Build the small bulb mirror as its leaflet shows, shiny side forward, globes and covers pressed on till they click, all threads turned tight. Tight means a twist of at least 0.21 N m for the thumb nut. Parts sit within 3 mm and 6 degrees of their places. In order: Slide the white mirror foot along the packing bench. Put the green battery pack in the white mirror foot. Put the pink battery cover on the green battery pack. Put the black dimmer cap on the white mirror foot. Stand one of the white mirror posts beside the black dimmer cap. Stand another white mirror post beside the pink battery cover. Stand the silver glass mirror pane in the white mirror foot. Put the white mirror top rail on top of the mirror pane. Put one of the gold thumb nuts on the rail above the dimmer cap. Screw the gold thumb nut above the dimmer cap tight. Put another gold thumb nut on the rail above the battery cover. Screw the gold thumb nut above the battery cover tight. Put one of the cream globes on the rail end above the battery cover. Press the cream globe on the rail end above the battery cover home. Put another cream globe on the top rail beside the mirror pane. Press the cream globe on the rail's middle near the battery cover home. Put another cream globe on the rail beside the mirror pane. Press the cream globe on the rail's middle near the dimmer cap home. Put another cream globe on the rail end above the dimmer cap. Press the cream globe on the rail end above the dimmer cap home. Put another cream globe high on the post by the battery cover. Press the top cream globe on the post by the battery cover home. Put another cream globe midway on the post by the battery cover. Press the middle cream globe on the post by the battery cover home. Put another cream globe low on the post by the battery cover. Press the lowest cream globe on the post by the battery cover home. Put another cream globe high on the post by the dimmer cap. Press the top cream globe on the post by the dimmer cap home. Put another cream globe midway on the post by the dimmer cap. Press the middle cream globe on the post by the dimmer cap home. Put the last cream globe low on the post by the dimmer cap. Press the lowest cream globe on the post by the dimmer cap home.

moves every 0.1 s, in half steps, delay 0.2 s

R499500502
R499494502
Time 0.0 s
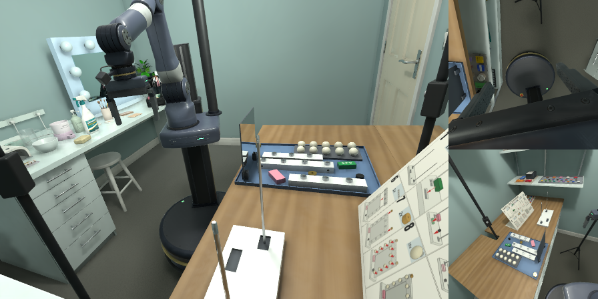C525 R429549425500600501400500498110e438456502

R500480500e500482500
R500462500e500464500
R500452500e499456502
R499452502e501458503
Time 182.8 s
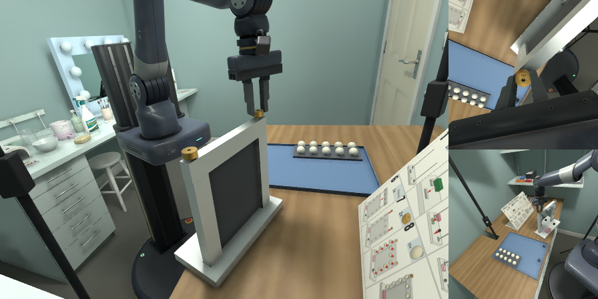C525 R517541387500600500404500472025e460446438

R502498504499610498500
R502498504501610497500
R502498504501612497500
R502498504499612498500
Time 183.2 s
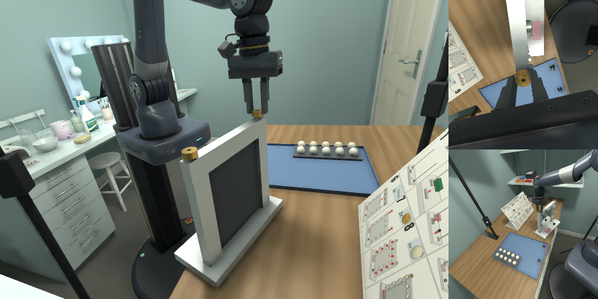C525 R517541387499600500416500555025e460446438

R502498504499612498500
R502498504499610498500
R501498502499610498500
R501498502499586498500
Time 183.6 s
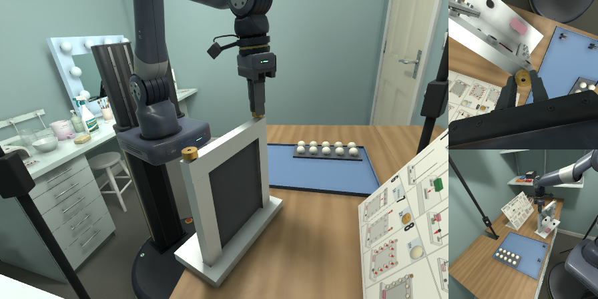C525 R517541387499600500487500599025e460446438

R501498502499542498500
hold
hold
R501498502500500500510
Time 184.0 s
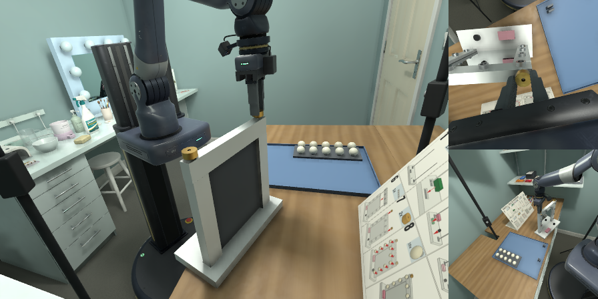C525 R517541387499600500545501589025e460446438

hold
hold
R498500501499498498500
R498498501499490498500
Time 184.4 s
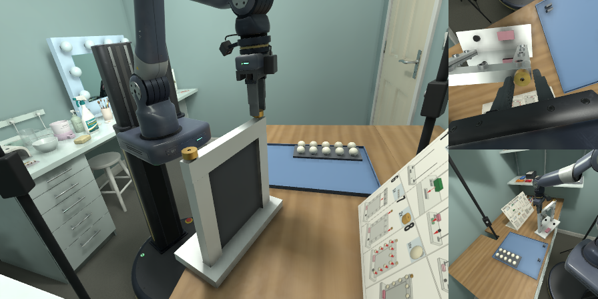C525 R517541387499600500546501589035e460446438

R498498501500452500500
R497500499500412500500
R497500499500392500500
R498498501500390500500
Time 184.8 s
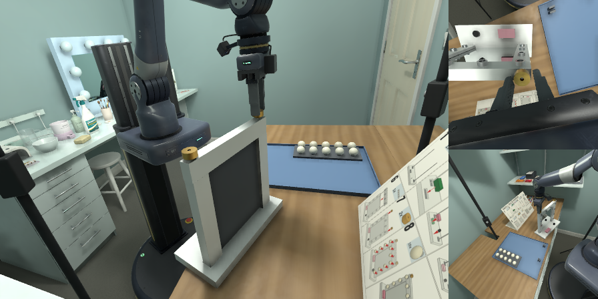C525 R517541387500600499531501595035e460446439

R498498501500392500500
R498498501500390500500
R498498501500390500500
R498500501500390500500
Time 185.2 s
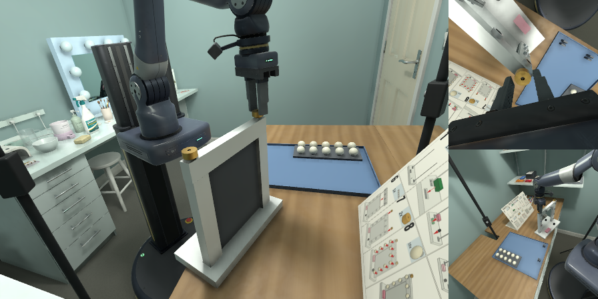C525 R517541387500600500451500587035e460446439

R498500501500390500500
R498498501500388500500
R498498501500388500500
R497498499500390500500
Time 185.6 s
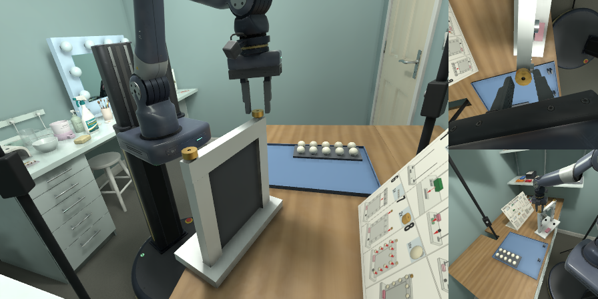C525 R517541387500600500402500522035e460446438

R497500499500388500500
R498500501498390501500
R498498501498390501500
R498498501500390500500
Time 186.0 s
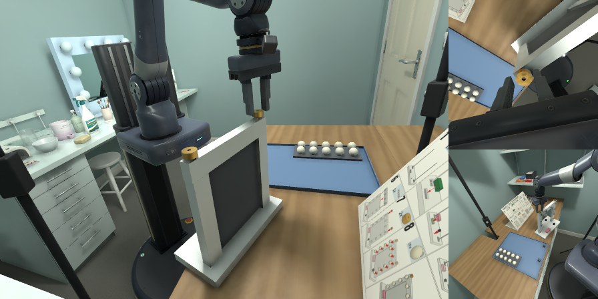C525 R517541387500600501420501441035e460446438

R498498501500390500500
R498500501500390500500
R498500501500388500500
R498498501500388500500
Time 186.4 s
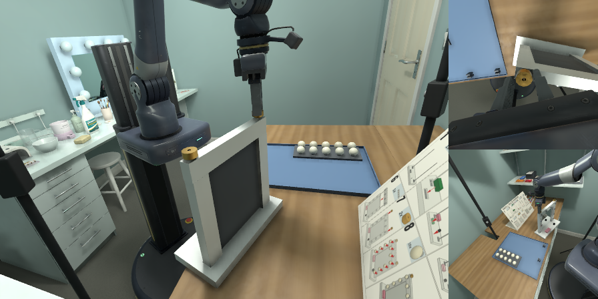C525 R517541387500600501491501400035e460446438

R498498501498388501500
R500498500498390501500
R498498501500388500500
R497500499500390500500
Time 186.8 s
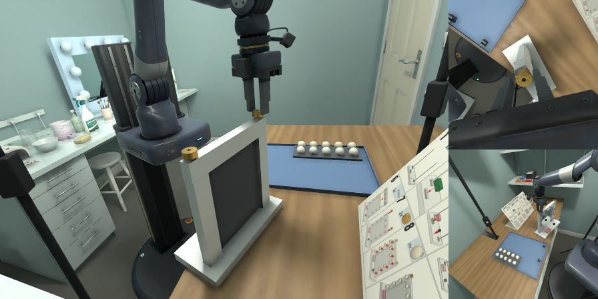C525 R517541387499600500568501427035e460446438

R497500499500390500500
R498498501500396500500
R498498501500434500500
R498500501500478500465
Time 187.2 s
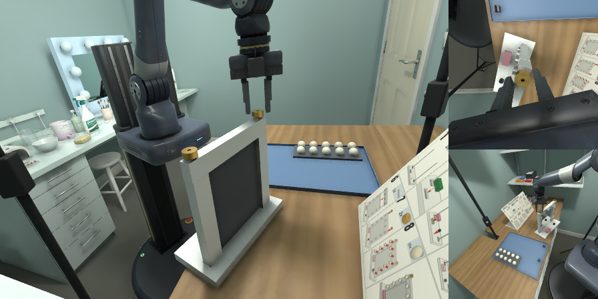C525 R517541387499600500600501502035e460446438

hold
hold
hold
R500498500500510500500
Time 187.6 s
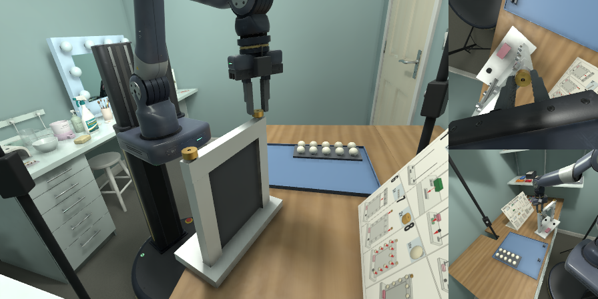C525 R517541387499600500595501532026e460446438

R500498500499548498500
R500498500499590498500
R500498500500608500500
R500498500500610500500
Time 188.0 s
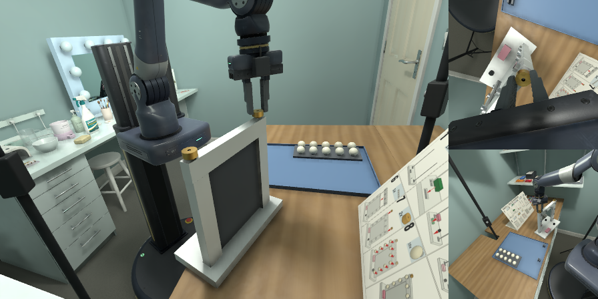C525 R517541387499600500599501516025e460446438

R500498500500610500500
R500498500499610498500
R499498503499612498500
R499498503500612500500
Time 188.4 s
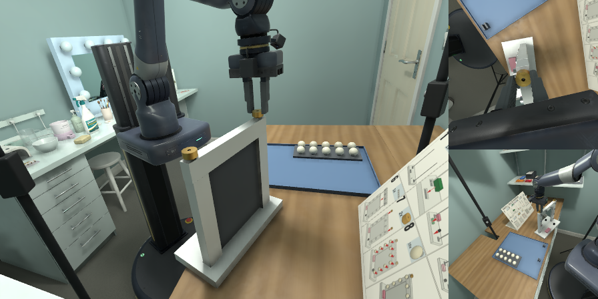C525 R517541387499600500579501439025e460446438

R499498503500610500500
R499498503500610500500
R499498503501610497500
R499498503499610498500
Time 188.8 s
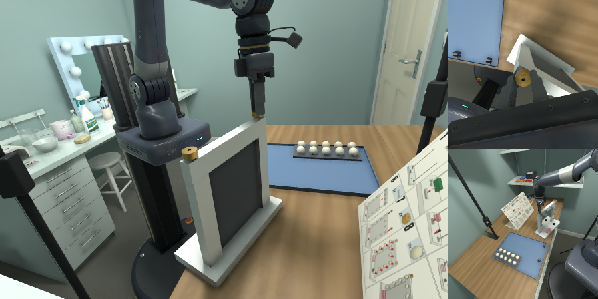C525 R517541387499600500505500400025e460446438

R499498503500610500500
R499498503502610499500
R499498503502610499500
R500498504499610498500
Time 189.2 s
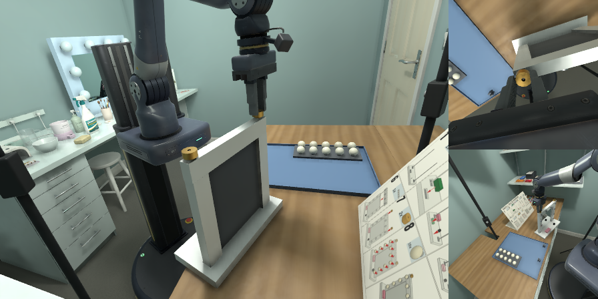C525 R517541387499600500429500430025e460446438

R500498504499612498500
R500498504502610499500
R502498504502610499500
R502498504501610497500
